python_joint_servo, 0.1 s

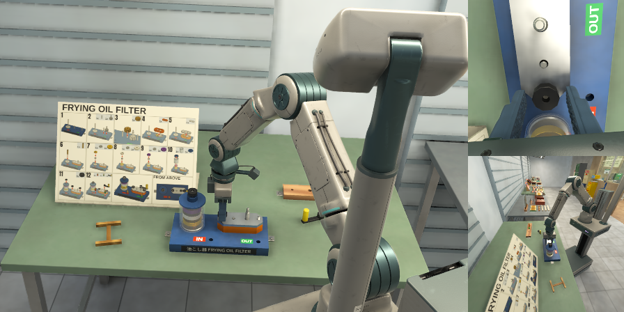R joints 2 47 12 96 -14 39 -49, 598 61 84, -1 0 -100, -92 40 1, 43. Torso joints 599. Base. Camera -513 563 1060, 76 -36 -54, -41 -91 4
arm.servo_j([0.034, 0.823, 0.207, 1.680, -0.248, 0.672, -0.857])
arm.gripper.move(0.043)
torso.move(0.599)
base.move(0.000, 0.000, 0.000)

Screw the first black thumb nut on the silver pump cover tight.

arm.gripper.move(0.020)
